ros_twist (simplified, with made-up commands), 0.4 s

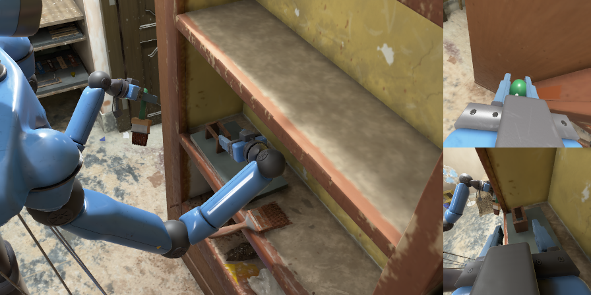R 605 -36 1306, 6 92 -38, 100 -6 0, 64. L 519 425 1156, 79 5 -61, 32 -88 34, 29. Base. Camera 54 -920 2235, 37 63 -68, 88 -47 4

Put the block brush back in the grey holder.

right_twist: {linear: {x: 0.000, y: 0.000, z: 0.000}, angular: {x: 0.00, y: 0.00, z: 0.00}}
right_gripper: {position: 0.064}
left_twist: {linear: {x: -0.063, y: -0.040, z: -0.034}, angular: {x: 0.46, y: -0.28, z: -0.46}}
left_gripper: {position: 0.000}
cmd_vel: {linear: {x: 0.000, y: 0.000}, angular: {z: 0.000}}
